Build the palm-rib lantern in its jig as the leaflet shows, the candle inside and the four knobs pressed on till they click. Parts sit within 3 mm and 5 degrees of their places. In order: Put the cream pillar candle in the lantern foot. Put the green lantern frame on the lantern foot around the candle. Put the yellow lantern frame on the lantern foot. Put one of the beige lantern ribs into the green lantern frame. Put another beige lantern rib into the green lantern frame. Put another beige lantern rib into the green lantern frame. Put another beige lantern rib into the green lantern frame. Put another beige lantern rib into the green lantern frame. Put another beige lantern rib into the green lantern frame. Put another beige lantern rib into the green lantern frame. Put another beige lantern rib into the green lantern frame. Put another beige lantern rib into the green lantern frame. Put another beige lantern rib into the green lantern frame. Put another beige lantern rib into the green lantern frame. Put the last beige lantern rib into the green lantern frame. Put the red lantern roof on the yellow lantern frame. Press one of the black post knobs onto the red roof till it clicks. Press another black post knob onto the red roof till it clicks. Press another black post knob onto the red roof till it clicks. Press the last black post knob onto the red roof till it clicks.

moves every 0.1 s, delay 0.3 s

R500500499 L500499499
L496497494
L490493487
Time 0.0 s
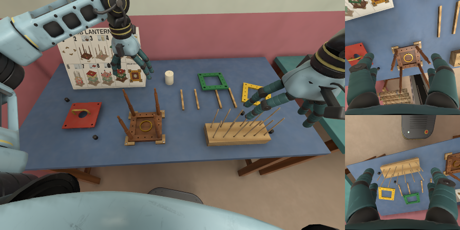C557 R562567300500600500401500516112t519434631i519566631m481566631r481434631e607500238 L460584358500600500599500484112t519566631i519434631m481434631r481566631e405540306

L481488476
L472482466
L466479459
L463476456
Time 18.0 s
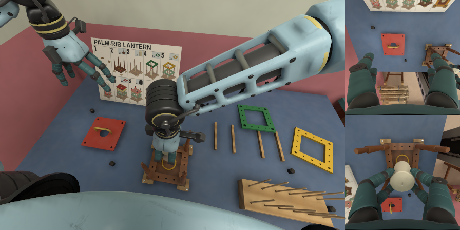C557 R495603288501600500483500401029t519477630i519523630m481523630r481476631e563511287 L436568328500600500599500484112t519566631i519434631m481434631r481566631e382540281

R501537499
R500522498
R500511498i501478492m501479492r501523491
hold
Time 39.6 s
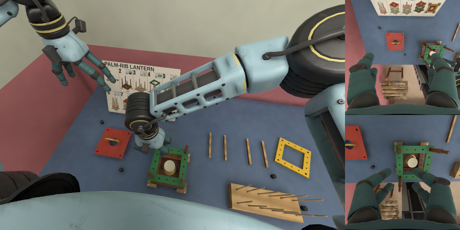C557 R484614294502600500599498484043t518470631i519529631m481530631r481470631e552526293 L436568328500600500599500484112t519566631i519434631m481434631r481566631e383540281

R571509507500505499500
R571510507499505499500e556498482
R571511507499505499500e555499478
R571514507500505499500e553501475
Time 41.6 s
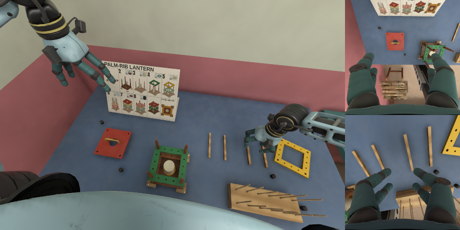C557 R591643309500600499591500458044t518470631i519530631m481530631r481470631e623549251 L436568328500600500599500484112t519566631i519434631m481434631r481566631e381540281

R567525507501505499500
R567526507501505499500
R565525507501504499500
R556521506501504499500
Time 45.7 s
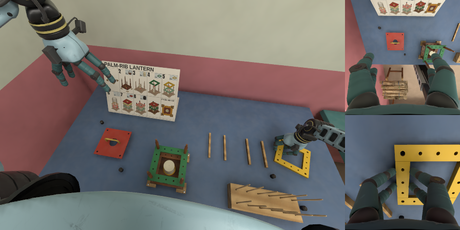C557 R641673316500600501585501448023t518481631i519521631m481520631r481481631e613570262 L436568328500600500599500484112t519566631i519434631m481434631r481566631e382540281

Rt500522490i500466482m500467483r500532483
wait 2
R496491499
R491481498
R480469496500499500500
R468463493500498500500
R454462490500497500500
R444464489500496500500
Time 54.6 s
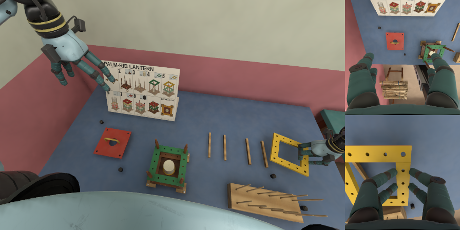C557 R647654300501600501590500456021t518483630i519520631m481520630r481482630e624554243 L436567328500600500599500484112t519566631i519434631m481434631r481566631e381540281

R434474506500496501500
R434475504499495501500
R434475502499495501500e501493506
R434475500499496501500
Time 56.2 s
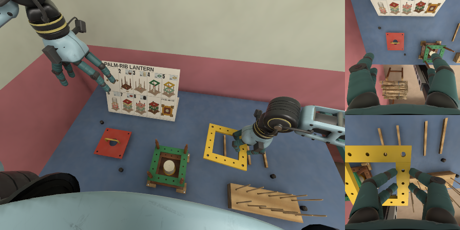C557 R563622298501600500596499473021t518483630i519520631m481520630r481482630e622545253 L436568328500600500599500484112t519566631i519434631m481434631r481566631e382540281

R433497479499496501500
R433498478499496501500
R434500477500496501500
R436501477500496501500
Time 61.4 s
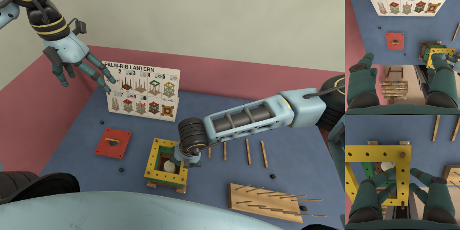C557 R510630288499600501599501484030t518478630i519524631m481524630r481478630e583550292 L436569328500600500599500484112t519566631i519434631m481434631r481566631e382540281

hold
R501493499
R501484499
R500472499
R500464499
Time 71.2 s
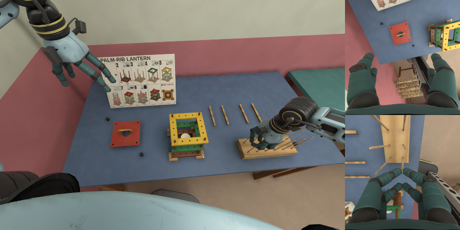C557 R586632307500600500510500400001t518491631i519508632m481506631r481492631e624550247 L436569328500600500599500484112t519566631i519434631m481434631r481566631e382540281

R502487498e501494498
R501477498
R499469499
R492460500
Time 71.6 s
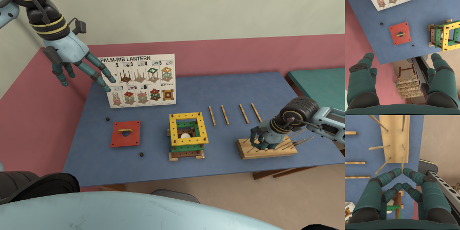C557 R586632307500600500509500400001t518491631i519508632m481506631r481492631e624550246 L436569328500600500599500484112t519566631i519434631m481434631r481566631e382540281

R484452501
R470451503
R458453505
R448458507e488483536
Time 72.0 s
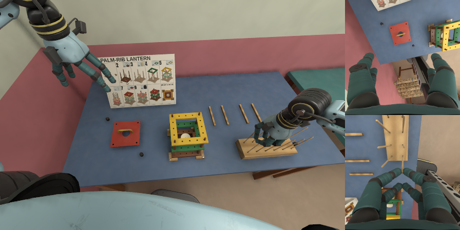C557 R585621307500600500509500400001t518491631i519508632m481506631r481492631e625547244 L436569328500600500599500484112t519566631i519434631m481434631r481566631e381540281

R443460507e483480542
R441461507e479478544
R441461507e475477544
R441462507
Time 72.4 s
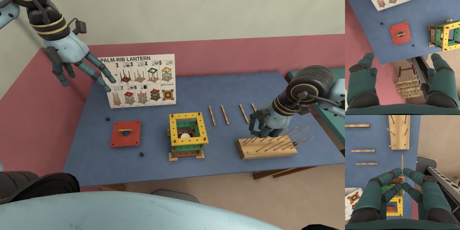C557 R572606309500600500509500400001t518491631i519508632m481506631r481492631e623543250 L436569328500600500599500484112t519566631i519434631m481434631r481566631e381540281

R441462507
R440463507
R439466507
R438472507
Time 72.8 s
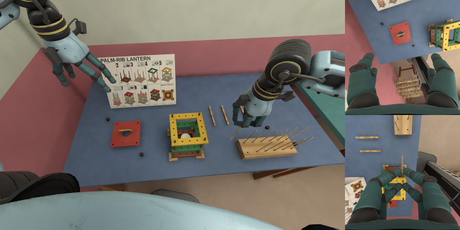C557 R553594312501600500509500400001t518491631i519508632m481506631r481492631e615536264 L436569328500600500599500484112t519566631i519434631m481434631r481566631e382540281

R436480507e451483535
R434488508
R432496508
R431501509
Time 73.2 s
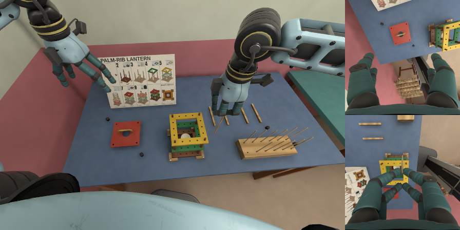C557 R533583314501600500509500400001t518491631i519508632m481506631r481492631e603529277 L436569328500600500599500484112t519566631i519434631m481434631r481566631e382540281

R433503508
R442503507
R455503505
R473502503
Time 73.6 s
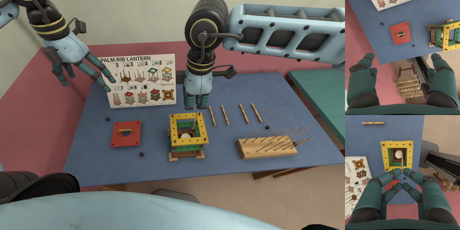C557 R511581317501600499509499400001t518491631i519508632m481506631r481492631e584525288 L436569328500600500599500484112t519566631i519434631m481434631r481566631e382540281

R488501501
hold
hold
hold
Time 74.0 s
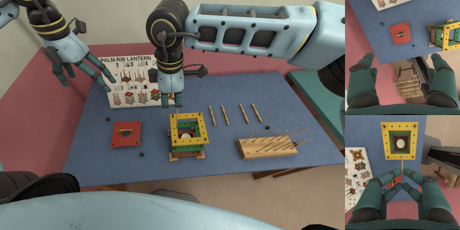C557 R497582319501600499509499400001t518491631i519508632m481506631r481492631e569525293 L436569328500600500599500484112t519566631i519434631m481434631r481566631e382540281

hold
hold
hold
R502499498
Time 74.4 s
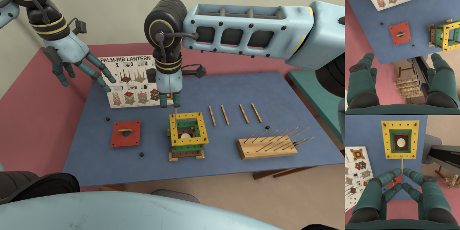C557 R496582319500600500509500400001t518491631i519508632m481506631r481492631e568526293 L436569328500600500599500484112t519566631i519434631m481434631r481566631e382540281

hold
hold
hold
R501500499
hold
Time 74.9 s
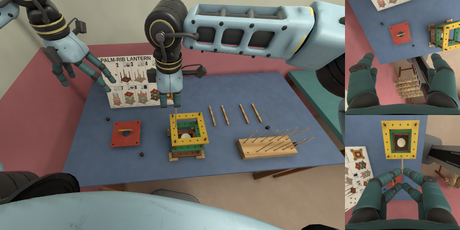C557 R496582319500600500509500400001t518491631i519508632m481506631r481492631e568526293 L436569328500600500599500484112t519566631i519434631m481434631r481566631e382540281

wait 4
R500504498500500501500
R500508498
R499511498499500502500
R500511498
R500507499
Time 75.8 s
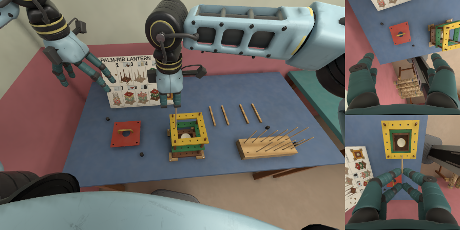C557 R496583319500600500509500400001t518491631i519508632m481506631r481492631e568526293 L436569328500600500599500484112t519566631i519434631m481434631r481566631e382540281

hold
hold
hold
R501500498
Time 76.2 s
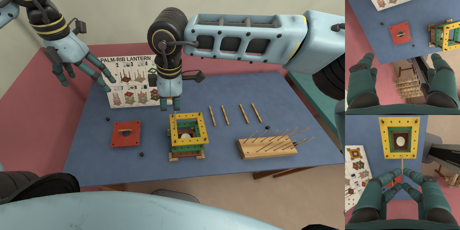C557 R496586319499600499509499400001t518491631i519508632m481506631r481492631e569528293 L436569328500600500599500484112t519566631i519434631m481434631r481566631e382540281

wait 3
R500500501
R499500503
R499501504
R499502504
R500505502
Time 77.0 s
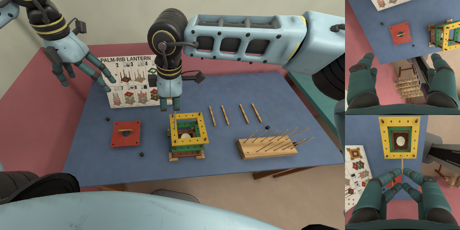C557 R496586319498600499509499400001t518491631i519508632m481506631r481492631e569528293 L436569328500600500599500484112t519566631i519434631m481434631r481566631e382540281

R501511501
R501526499
R501541499
R501549498
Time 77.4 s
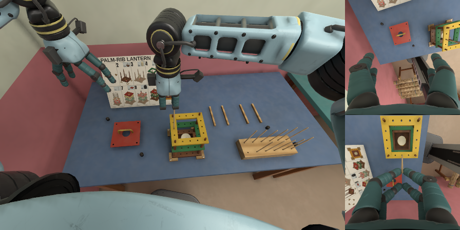C557 R495587321498600499509499400001t518491631i519508632m481506631r481492631e567529294 L436569328500600500599500484112t519566631i519434631m481434631r481566631e382540281

R501549499
R501541498
R501536498
R501540498
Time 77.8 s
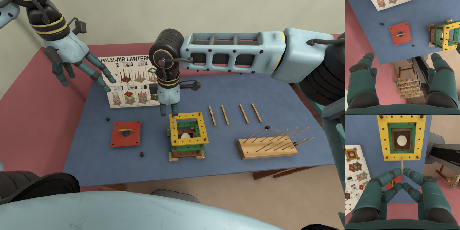C557 R495598321499600499509499400001t518491631i519508632m481506631r481492631e567533295 L436569328500600500599500484112t519566631i519434631m481434631r481566631e382540281

R502548498
R501548499
R501541499i500497499m500499499
R501526499t500501500i500499500m500499500r500501500
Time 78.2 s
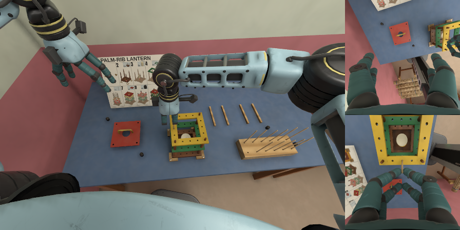C557 R495612321499600499509499400001t518491631i519508632m481506631r481492631e566540296 L436569328500600500599500484112t519566631i519434631m481434631r481566631e382540281

R501513498t500499500i500501500m500501500r500499500
Rt500496500i500503500m500503500r500496500
Rt500494500i500505500m500505500r500494500
Rt500494500i500507500m500507500
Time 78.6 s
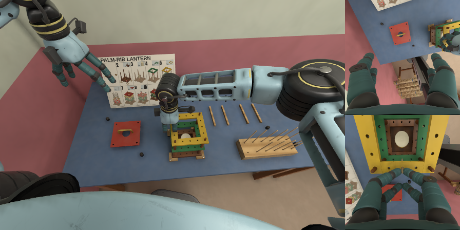C557 R495626321499600499509499400001t518491631i519509632m481507631r481492631e564547297 L436569328500600500599500484112t519566631i519434631m481434631r481566631e382540281

Rt500495500i500507500
Ri500506500
hold
Ri500503500
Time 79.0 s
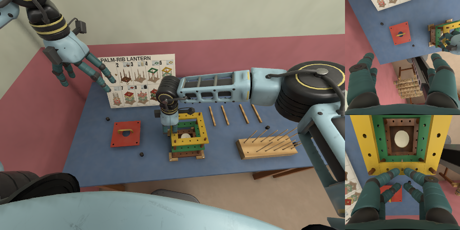C557 R495627321499600499509499400009t518486631i519511631m481511631r481488631e564547297 L436569328500600500599500484112t519566631i519434631m481434631r481566631e382540281

Ri500501500
Rt500501499i500497499m500497499r500502499
Ri500496499
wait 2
R508495498500498500500t500499501
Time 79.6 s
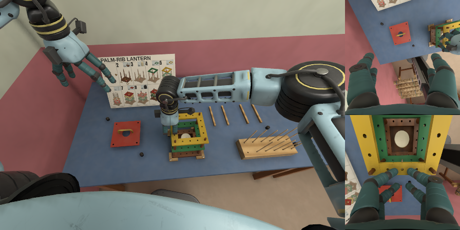C557 R495627321499600499509499400017t518484631i519517631m481514631r481486631e564547297 L436569328500600500599500484112t519566631i519434631m481434631r481566631e382540281

R516490496500495500500t500503499i500494498m500494498r500507498
R531485494500492500500t500508498i500488495m500488495r500513495
R544484491500489500500t500510496i500486494m500487494r500514494e541484491
R556486490500486500500t500499501i500505502m500507502r500493502e550483486
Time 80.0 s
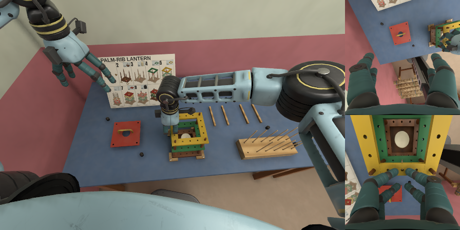C557 R496627321499600499510499400013t518484630i519513630m481511630r481488630e565547297 L436569328500600500599500484112t519566631i519434631m481434631r481566631e382540281

R563489488500484500500t500495503
R566492487500483499500
R567495487500482499500
R567498487500482499500
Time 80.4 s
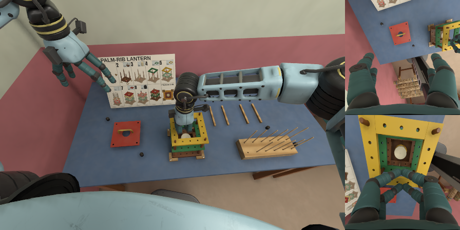C557 R510622319498600500523500403001t518490629i519507628m481508629r481492629e577543294 L436569328500600500599500484112t519566631i519434631m481434631r481566631e382540281

R568499487499482499500
R568501487499482499500
R568501487500482499500e545498456
R568502487500482499500e540499454
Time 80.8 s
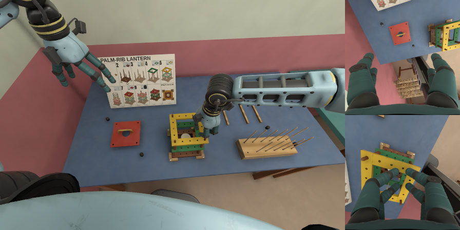C557 R531620315498600500541501409012t518486631i519514631m481514631r481486631e595540286 L436569328500600500599500484112t519566631i519434631m481434631r481566631e382540281

R568503487500483499500
R568503487500483499500
R568503487500483499500
R568503487500482499500
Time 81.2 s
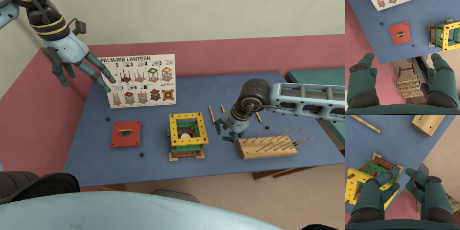C557 R553621312499600500559501419012t518486631i519514631m481514631r481486631e611539272 L436569328500600500599500484112t519566631i519434631m481434631r481566631e381540281

R568504487500482499500
R568504487500482499500
R566503488500483499500
R557503489500485498500
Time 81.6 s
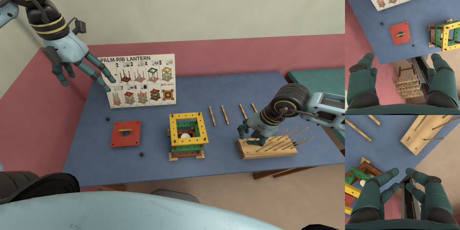C557 R575622308499600500573501432012t518486631i519514631m481514631r481486631e621541254 L436568328500600500599500484112t519566631i519434631m481434631r481566631e381540281

R545502491500488498500
R528501494
R514500497
hold
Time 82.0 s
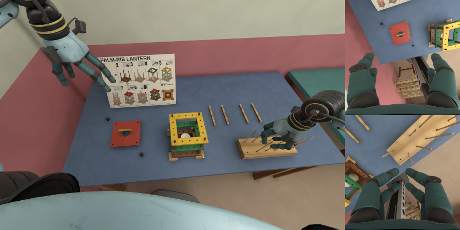C557 R595623305499600500585501447012t518486631i519514631m481514631r481486631e626545239 L436568328500600500599500484112t519566631i519434631m481434631r481566631e381540281

hold
R500500499500500500500
hold
hold
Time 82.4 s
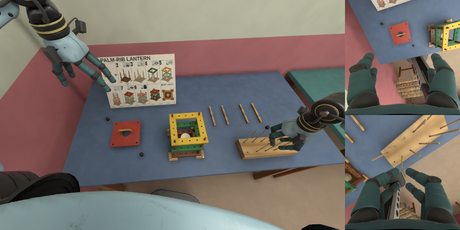C557 R601623304500600500587500451012t518486631i519514631m481514631r481486631e626546235 L436568328500600500599500484112t519566631i519434631m481434631r481566631e381540281

hold
hold
hold
R499499499
hold
R499499499
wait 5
R498509498
R496518497
R496524497
R497522498
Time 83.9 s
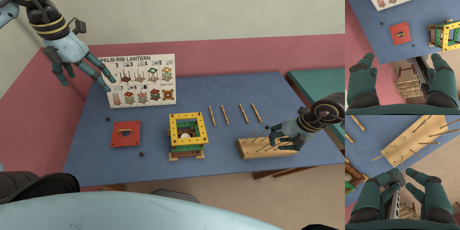C557 R600623304500600500587500451012t518486631i519514631m481514631r481486631e626546235 L436568328500600500599500484112t519566631i519434631m481434631r481566631e381540281

R499517499
R500511499
hold
hold
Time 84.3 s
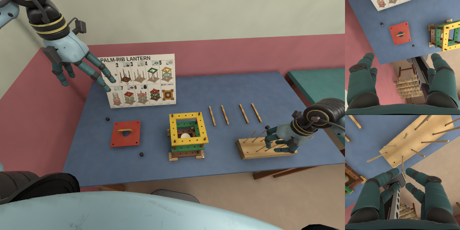C557 R599630304500600500587500451012t518486631i519514631m481514631r481486631e626547237 L436568328500600500599500484112t519566631i519434631m481434631r481566631e381540281

hold
Rt500506499i500496500m500496500r500504500
hold
Rt500506500i500496500m500495500r500504500
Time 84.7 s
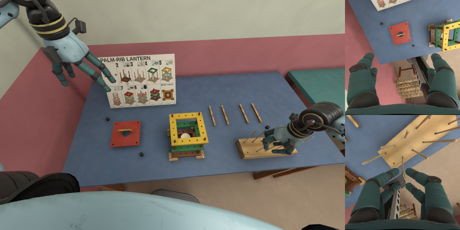C557 R600632304500600500587500451012t518486631i519514631m481514631r481486631e626547238 L436568328500600500599500484112t519566631i519434631m481434631r481566631e381540281

Rt500504500i500496500m500495500r500504500
Rt500504500i500495500m500495500r500504500
Rt500499500i500501500m500495500r500504500
Ri500501500m500496500r500504500
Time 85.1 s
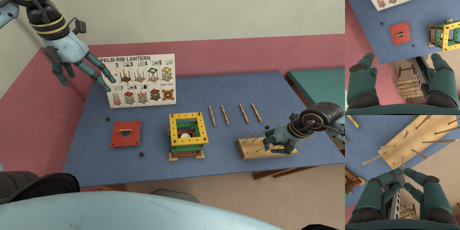C557 R600632304500600500587500451003t518491631i519511631m481510631r481489631e626547238 L436568328500600500599500484112t519566631i519434631m481434631r481566631e381540281

Rt500503499i500496498m500498499r500502499
hold
R500500500
R501500501t500502499
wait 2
